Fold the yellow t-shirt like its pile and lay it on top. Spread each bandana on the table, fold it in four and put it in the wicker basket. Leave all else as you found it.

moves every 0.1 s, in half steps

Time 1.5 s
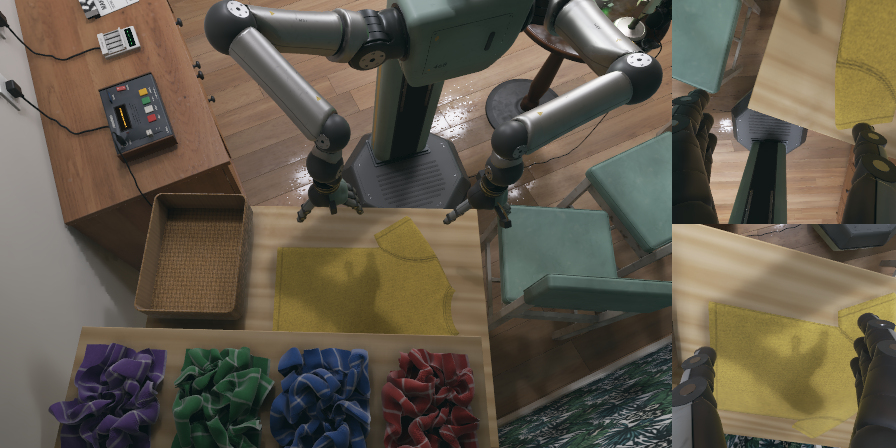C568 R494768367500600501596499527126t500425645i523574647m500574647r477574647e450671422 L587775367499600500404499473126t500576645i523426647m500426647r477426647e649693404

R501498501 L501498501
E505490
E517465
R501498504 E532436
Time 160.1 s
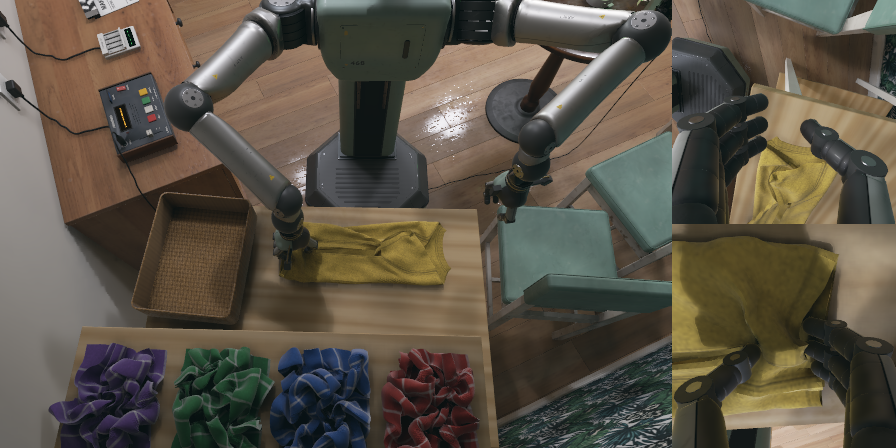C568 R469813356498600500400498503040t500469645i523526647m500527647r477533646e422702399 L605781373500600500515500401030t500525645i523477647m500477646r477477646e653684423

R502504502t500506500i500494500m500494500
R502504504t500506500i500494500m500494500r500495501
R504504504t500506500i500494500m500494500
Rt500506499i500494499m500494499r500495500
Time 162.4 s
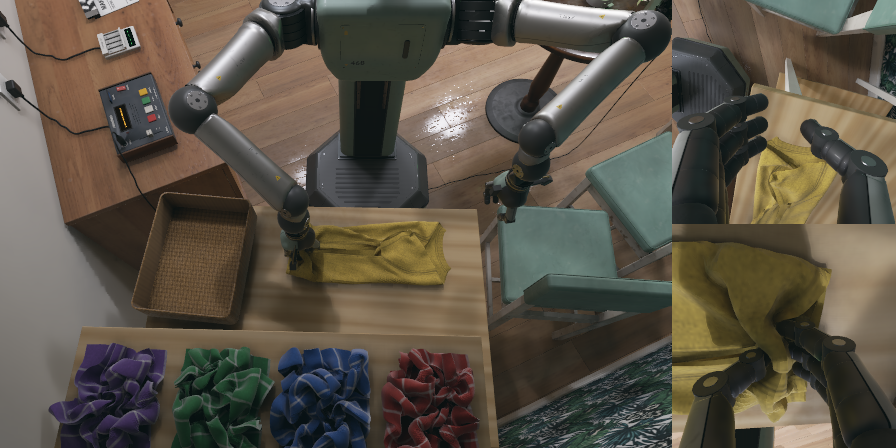C568 R473813356498600500400498503006t500484645i523502648m500507647r477513647e425702397 L605781373500600500515500401030t500525645i523477647m500477646r477477646e653684423

Rr500495500
Rr500495500
Rt500504499i500497499m500497499r500499500
R502500504t500508497i500495497m500495498r500497498
R504490504t500512495i500493496m500493497r500495498
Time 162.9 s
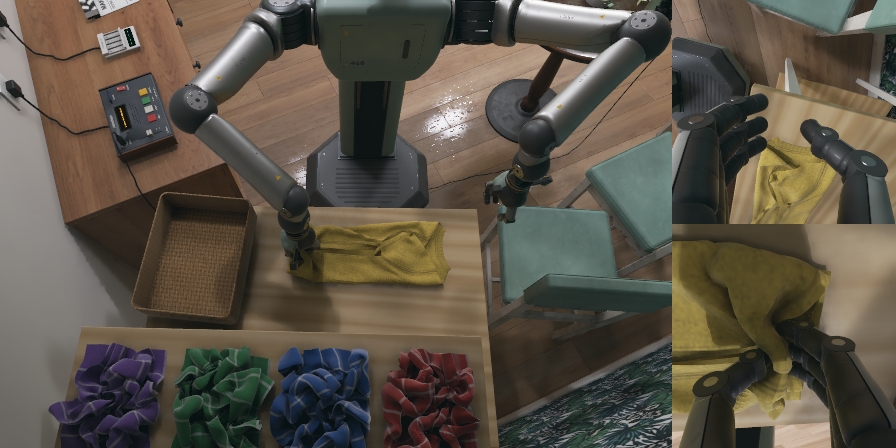C568 R473813356498600501400498503005t500484645i523501647m500507647r477511647e425702397 L605781373500600500515500401030t500525645i523477647m500477646r477477646e653684423

R506478502t500512495m500492497r500495498
R510462502498500498500
R514454504i500495498
R518452504500500498500e508472502
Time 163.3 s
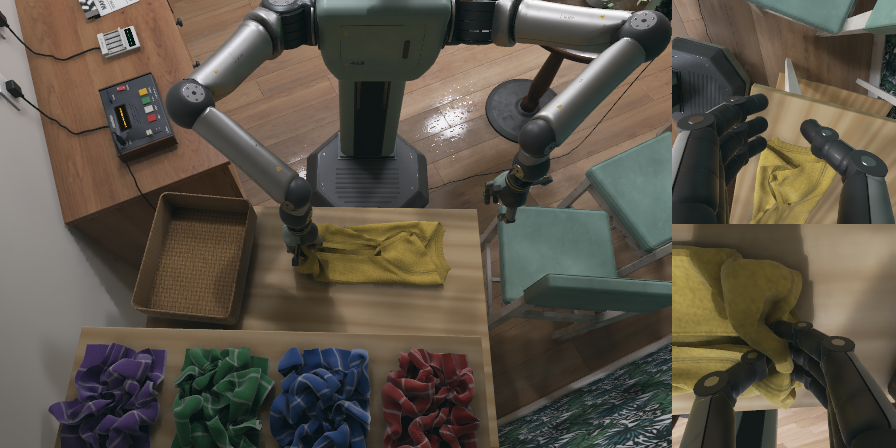C568 R475806356499600500400499503004t500486645i523499646m500507647r477507645e424698398 L605781373500600500515500401030t500525645i523477647m500477646r477477646e653684423

R522454502e512472500
R526456500e514476498
R530460500e520482494
R536462502e526482492
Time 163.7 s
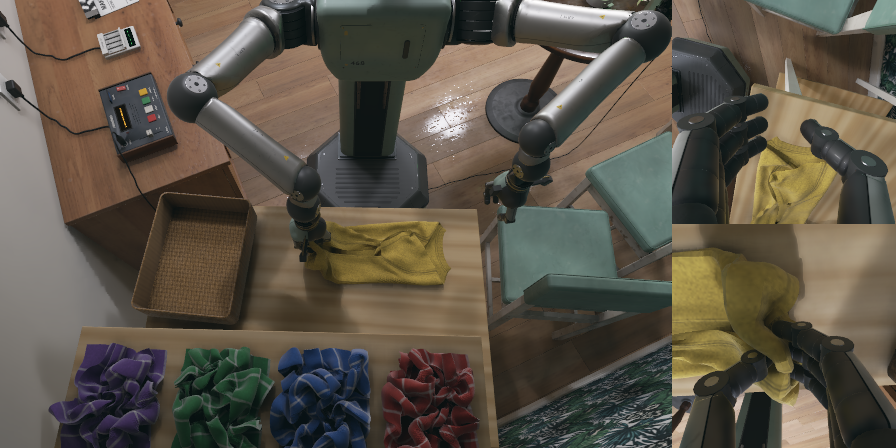C568 R482795356500600500400500502004t500486645i523499646m500507647r477507645e427692398 L605781373500600500515500401030t500525645i523477647m500477646r477477646e653684423

R540464501e530482490
R542468501e532484490
R542472499
R544476499
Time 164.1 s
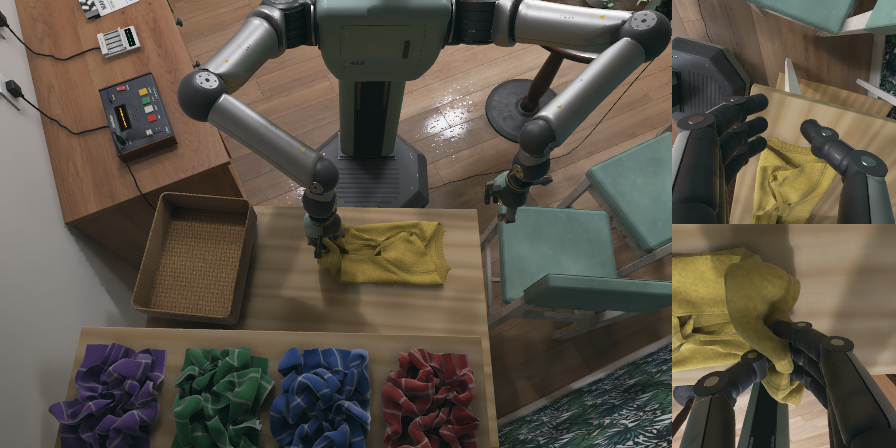C568 R492789356500600500400500502004t500486645i523499646m500507647r477507645e434689396 L605781373500600500515500401030t500525645i523477647m500477646r477477646e653684423

R546480499
R546482499
R546484499
R546488499
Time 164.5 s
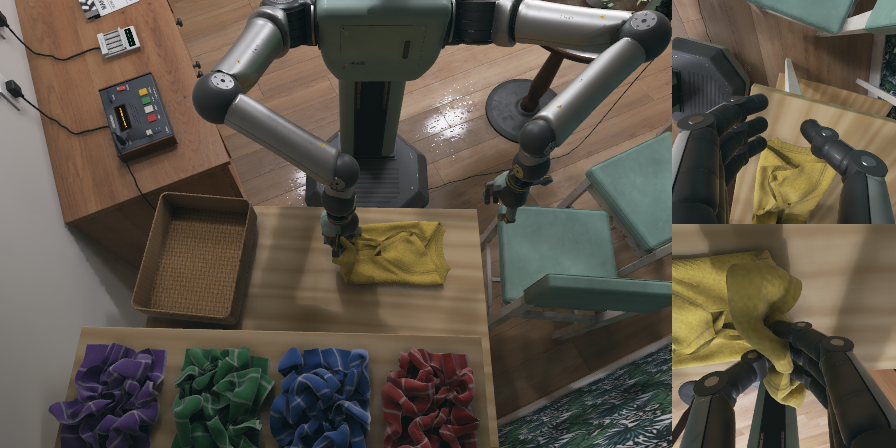C568 R502785355500600500400500502004t500486645i523499646m500507647r477507645e442687393 L605781373500600500515500401030t500525645i523477647m500477646r477477646e653684423

R538492501
R528494502500500498500
R516496502
hold
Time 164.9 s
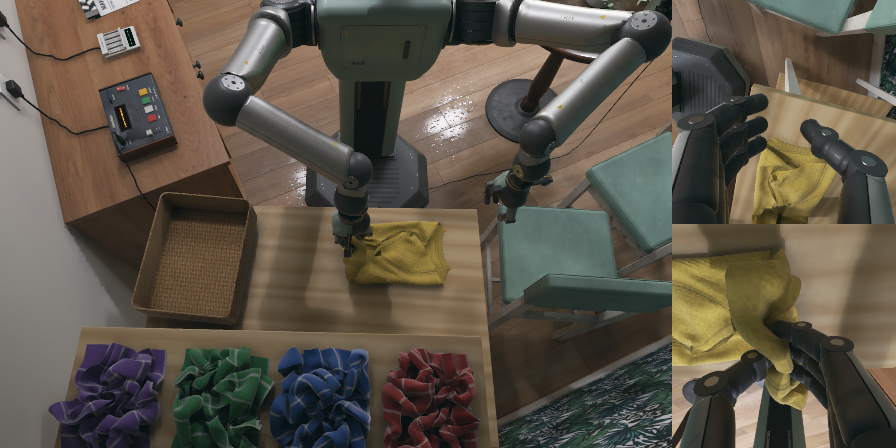C568 R508784355500600500400500502004t500486645i523498646m500507647r477507645e447687392 L605781373500600500515500401030t500525645i523477647m500477646r477477646e653684423

hold
R498500502
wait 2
R498498502
R502498502
R508498502
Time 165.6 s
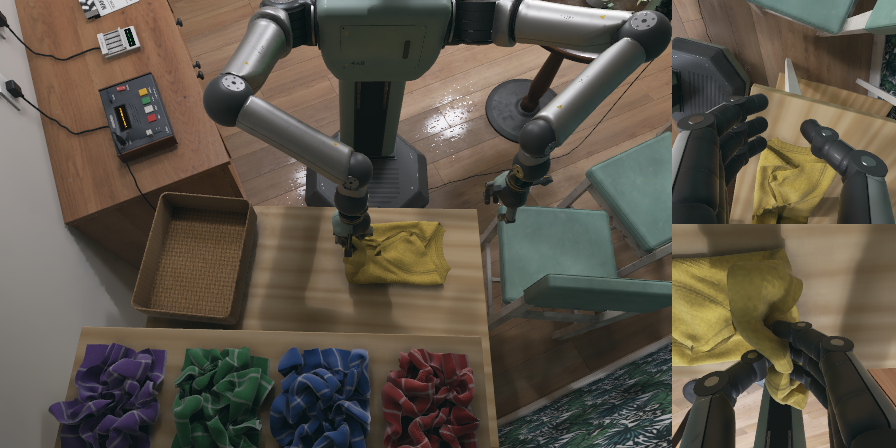C568 R508785355500600500400500502004t500486645i523498646m500507647r477507645e448687392 L605781373500600500515500401030t500525645i523477647m500477646r477477646e653684423

R520498502
R532500500
R540502499
R546502499
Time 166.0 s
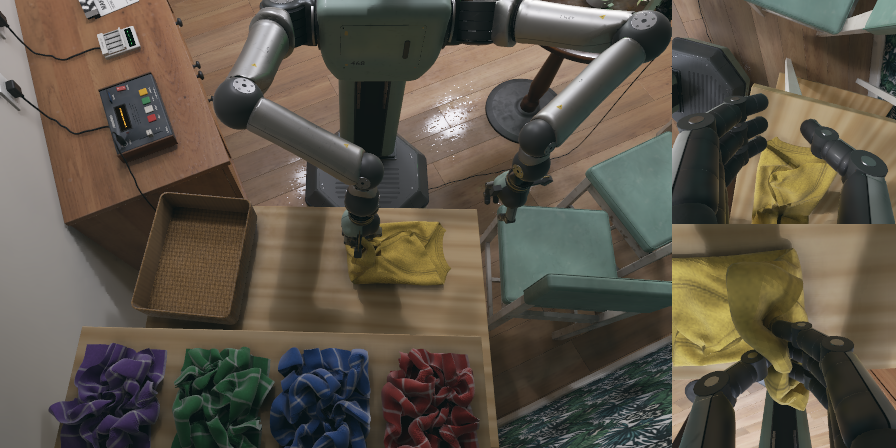C568 R514785355500600500400500503004t500486645i523498646m500507647r477507645e454688390 L605781373500600500515500401030t500525645i523477647m500477646r477477646e653684423

R548504501
R548506501
R546508501
R546510501
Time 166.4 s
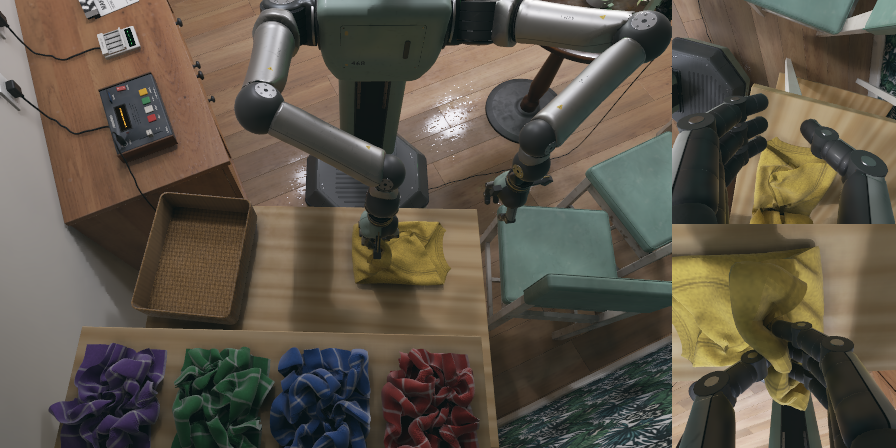C568 R526787354500600501400500503004t500486645i523498646m500507647r477507645e464689388 L605781373500600500515500401030t500525645i523477647m500477646r477477646e653684423

R546514499498500500500
R544516499
R542520501
R542522501
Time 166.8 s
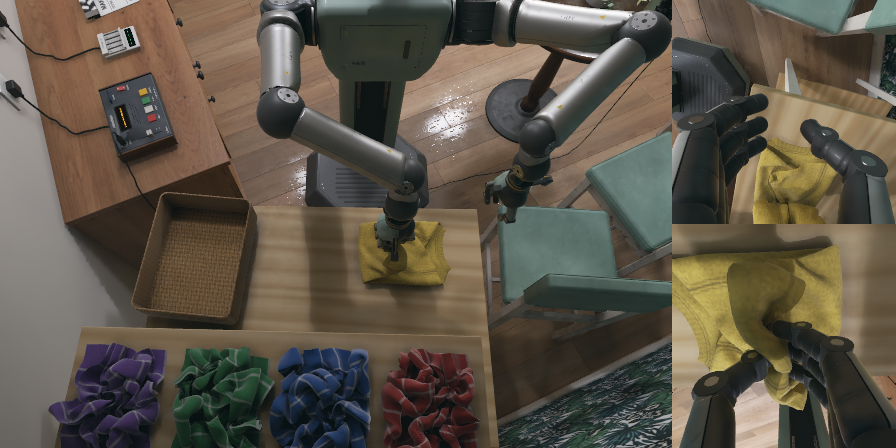C568 R537791354500600500400500502004t500486645i523498646m500507647r477507645e474693387 L605781373500600500515500401030t500525645i523477647m500477646r477477646e653684423

R538522499
R538526499
R536528502
R532530502
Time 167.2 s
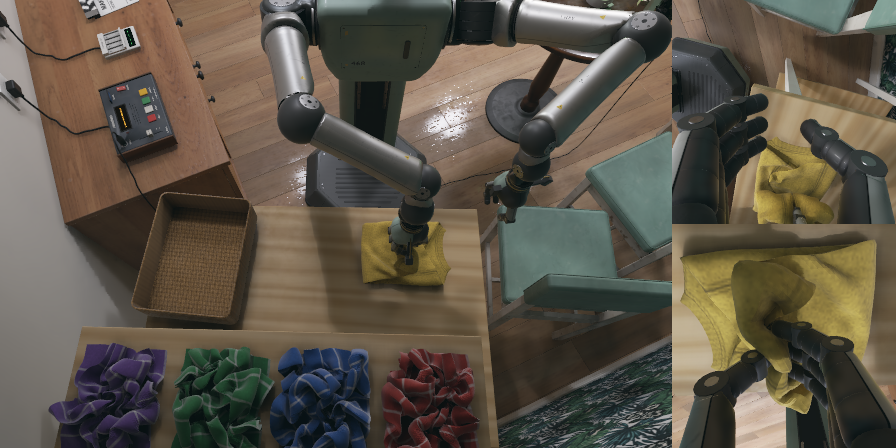C568 R545797354500600500400500503004t500486645i523499646m500507647r477507645e483698387 L605781373500600500515500401030t500525645i523477647m500477646r477477646e653684423

R526528502
R520522502
R512512502
R504504502
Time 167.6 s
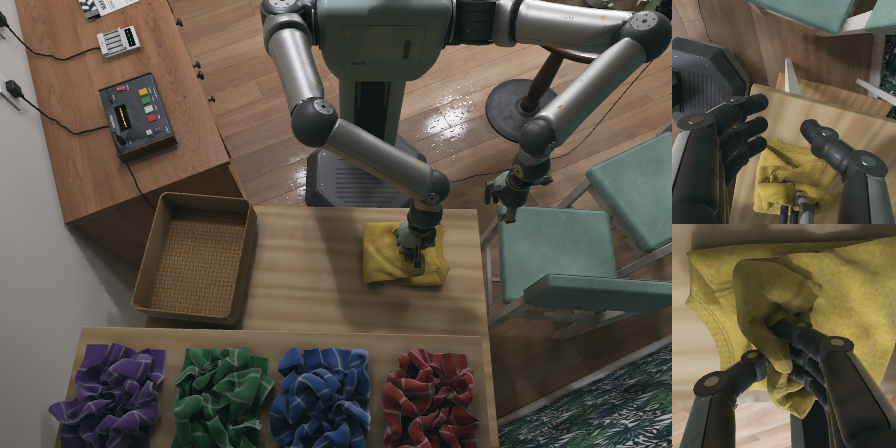C568 R550802354500600500400500503004t500486645i523499646m500507647r477507645e489702388 L605781373500600500515500401030t500525645i523477647m500477646r477477646e653684423

hold
hold
hold
Rt500507497i500500499m500496498r500502500
Rt500498499i500513501m500507499r500510501
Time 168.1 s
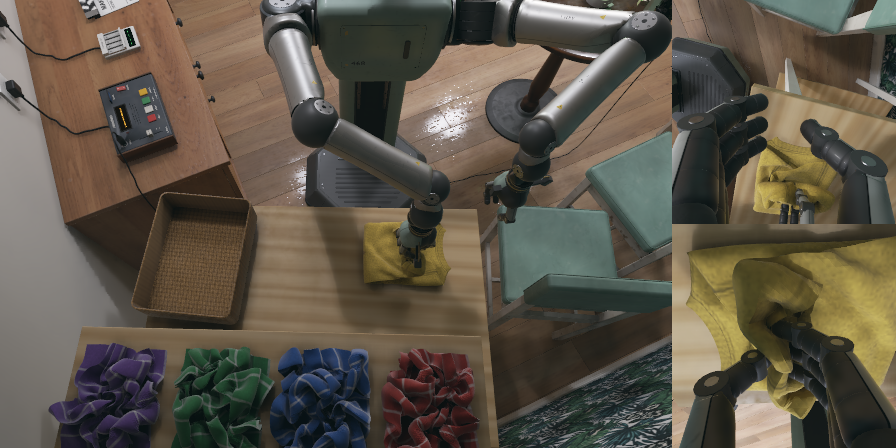C568 R550802354500600500400500503004t500486645i523499646m500507647r477507645e489702388 L605781373500600500515500401030t500525645i523477647m500477646r477477646e653684423

Rt500488500i500522501m500516499r500518501
Rt500485501i500526501m500519500r500519502
Rt500485501i500521500m500516500r500513501
Rt500491500i500512500
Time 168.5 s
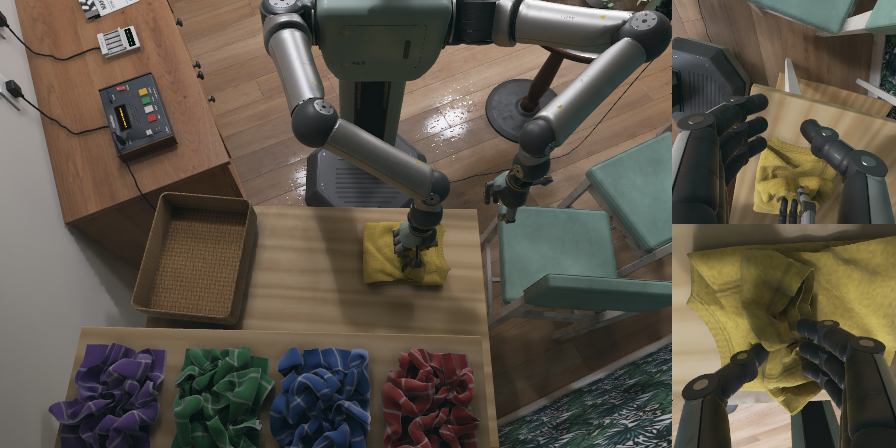C568 R550802354500600500400500503032t500474645i523523647m500524647r477525647e489702388 L605781373500600500515500401030t500525645i523477647m500477646r477477646e653684423

Rt500496500m500504500
hold
hold
hold
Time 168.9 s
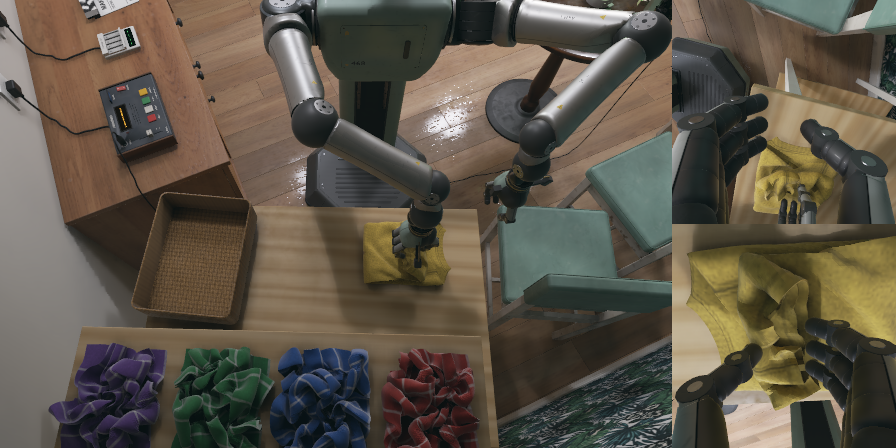C568 R550802354500600500400500503040t500470645i523528647m500528647r477528647e489702388 L605781373500600500515500401030t500525645i523477647m500477646r477477646e653684423

R498500502500500498500
R498502502500500496500
R500504502500500494500
R500504502500500492500
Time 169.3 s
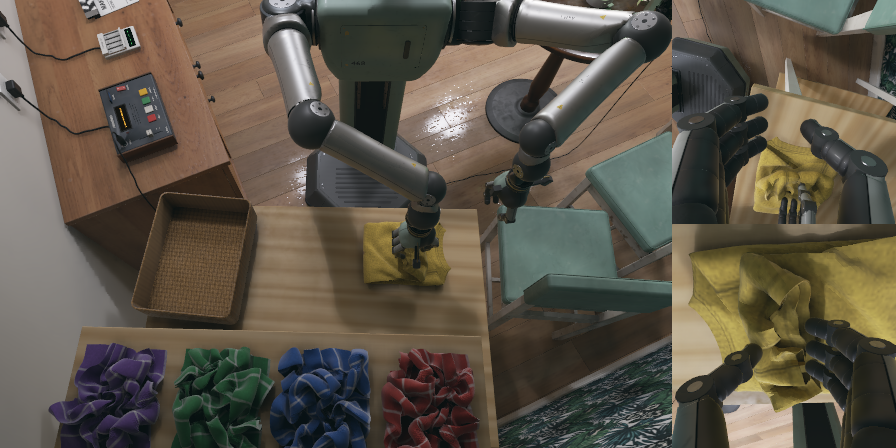C568 R551803354504600500400504503040t500470645i523528647m500528647r477528647e487702387 L605781373500600500515500401030t500525645i523477647m500477646r477477646e653684423

R502504502500500492500
R504504502500500490500
R508502502500500490500
R512500502500500490500
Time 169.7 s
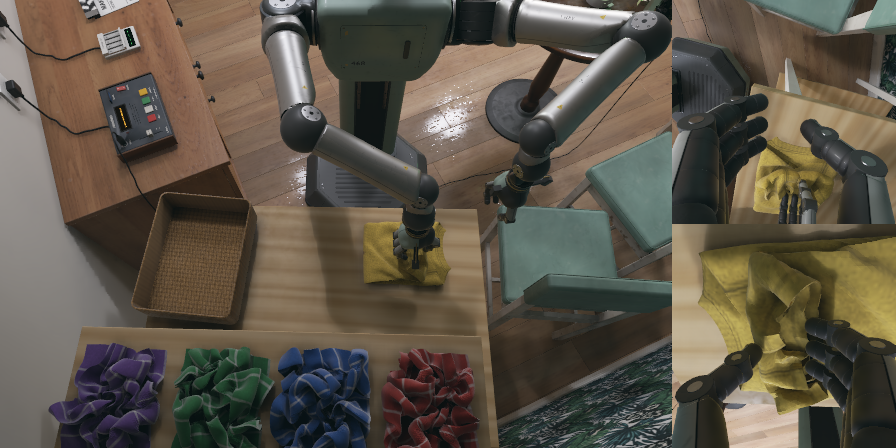C568 R553804353511599500401511503040t500470645i523528647m500528647r477528647e483704386 L605781373500600500515500401030t500525645i523477647m500477646r477477646e653684423

R518500502500500492500
R524500502500500492500
R526500504500500490500
R526500502500500490500
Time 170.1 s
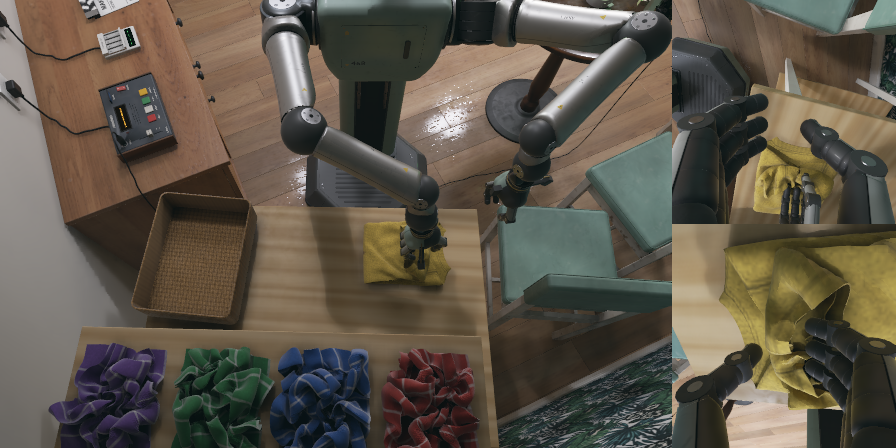C568 R558804354517599500402517503040t500470645i523528647m500528647r477528647e483706386 L605781373500600500515500401030t500525645i523477647m500477646r477477646e653684423

R524500500498500492500
R522500502498500492500
R520498504500500490500
R518498502500500490500
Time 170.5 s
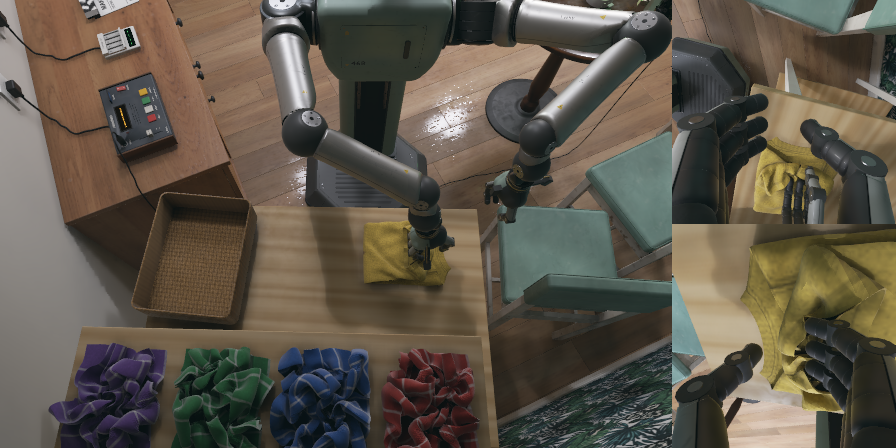C568 R564804353523597499403523503040t500470645i523528647m500528647r477528647e483708386 L605781373500600500515500401030t500525645i523477647m500477646r477477646e653684423

R516500502500500490500
R516500502500498490500
R516498502500498490500
R516498502500500490500
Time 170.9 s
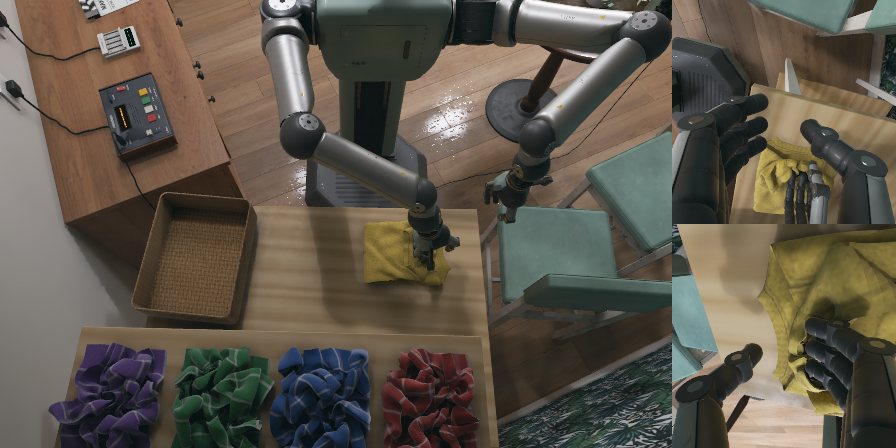C568 R568805353530595500405530502040t500470645i523528647m500528647r477528647e482710385 L605781373500600500515500401030t500525645i523477647m500477646r477477646e653684423

R514498502500500492500
R510498502500500494500
hold
R500498502498500498500
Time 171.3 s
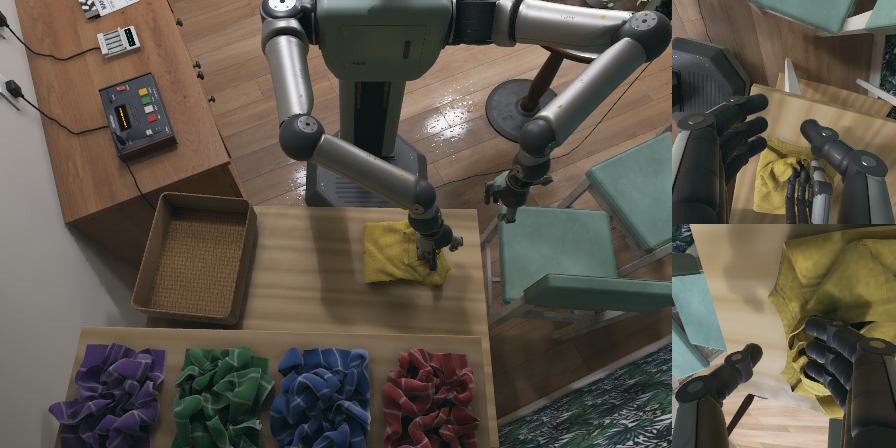C568 R570805353534594500406534502040t500470645i523528647m500528647r477528647e481711385 L605781373500600500515500401030t500525645i523477647m500477646r477477646e653684423

hold
hold
hold
R496488502500500502500t500499500i500501500m500501500r500501500
R496476502500500504500t500497500i500503500m500503500r500503500
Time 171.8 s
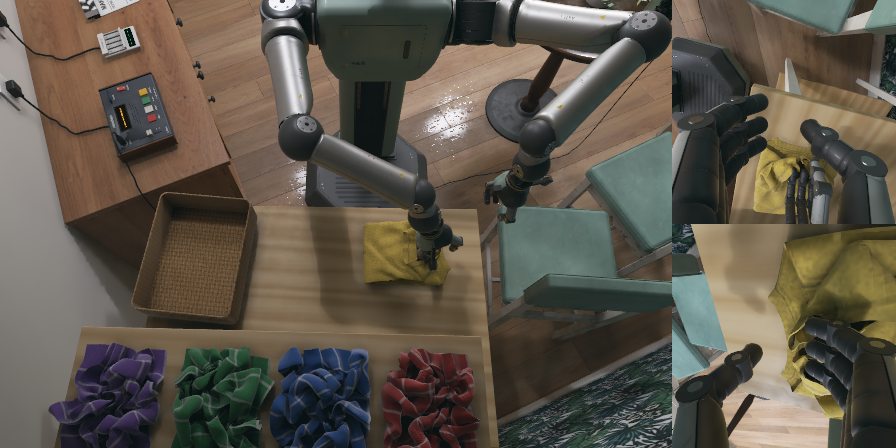C568 R570804353533594499406533502040t500470645i523528647m500528647r477528647e481710385 L605781373500600500515500401030t500525645i523477647m500477646r477477646e653684423

R494462502500500508500
R490458502500502510500
R486468502500500512500
R482482504500500514500i500501500
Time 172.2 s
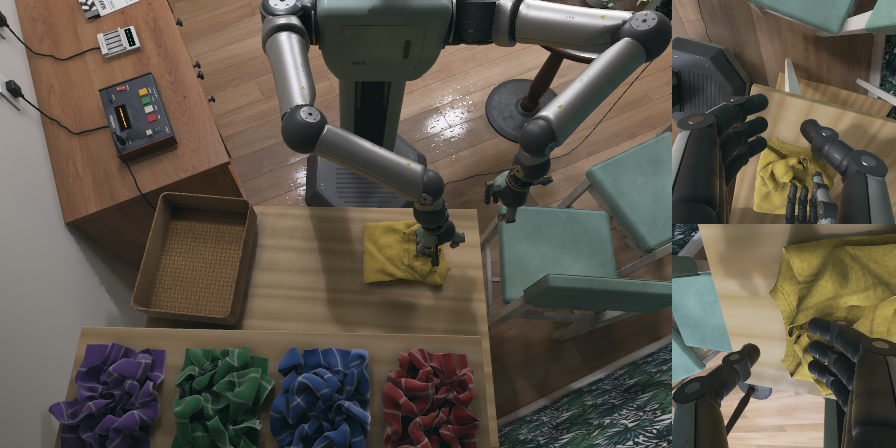C568 R568797353527596499404527502045t500468645i523530647m500531647r477530647e484704386 L605781373500600500515500401030t500525645i523477647m500477646r477477646e653684423

R478490502500500514500
R474494500500500514500
R466496500500500514500
R460496501500500514500
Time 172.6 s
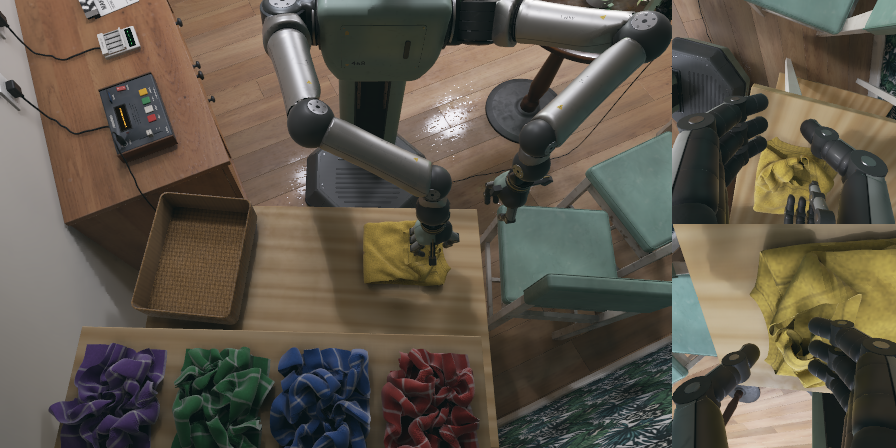C568 R562795353516599500401516502046t500468645i523531647m500531647r477531647e487701387 L605781373500600500515500401030t500525645i523477647m500477646r477477646e653684423

R456496499500500514500
R450498499500500514500
R448498501500500512500
R446498499500500512500
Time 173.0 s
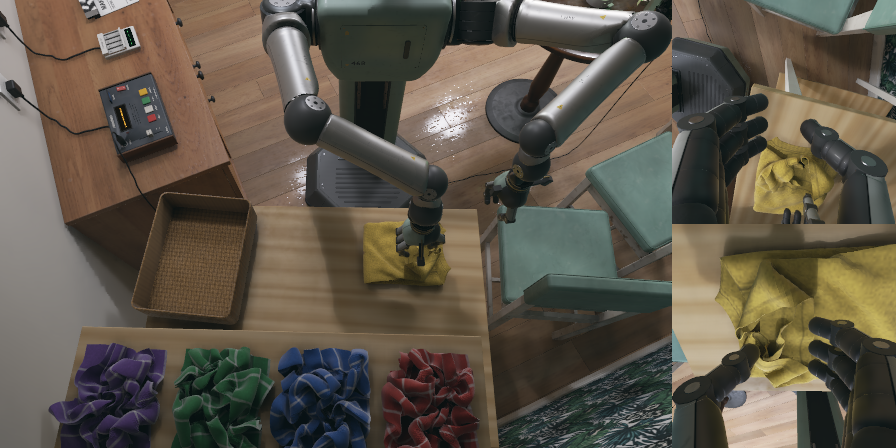C568 R552795353506600500400506502046t500468645i523531647m500531647r477531647e485698387 L605781373500600500515500401030t500525645i523477647m500477646r477477646e653684423

R454498499500500510500
R466498500500500508500
R482498502
hold
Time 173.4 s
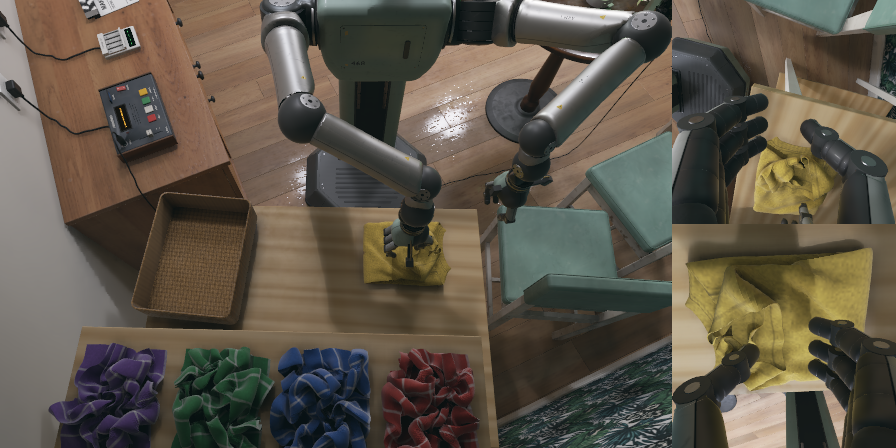C568 R545795352501600500400501502046t500468645i523531647m500531647r477531647e483697387 L605781373500600500515500401030t500525645i523477647m500477646r477477646e653684423

hold
R498498504500500496500
R498498504500500492500
R498502504500500488500e472500496
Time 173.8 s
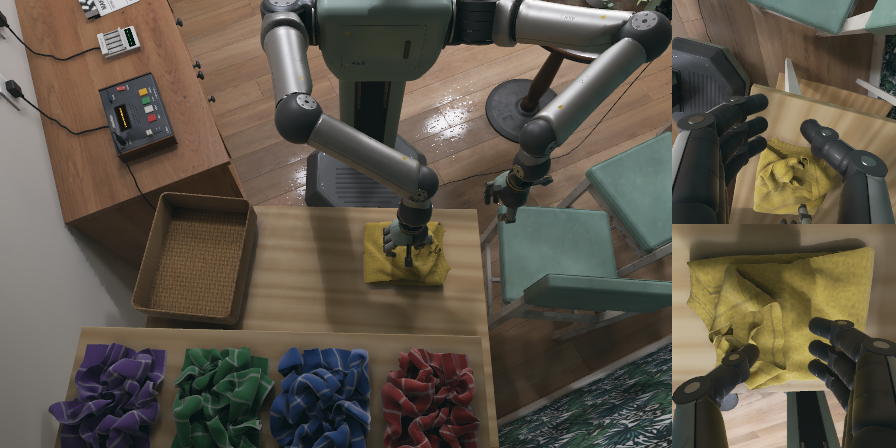C568 R544795352503600500400503502046t500468645i523531647m500531647r477531647e480697387 L605781373500600500515500401030t500525645i523477647m500477646r477477646e653684423

R500504506500500484500
R500504506500500482500
R500506506500500482500
R500510506500500482500
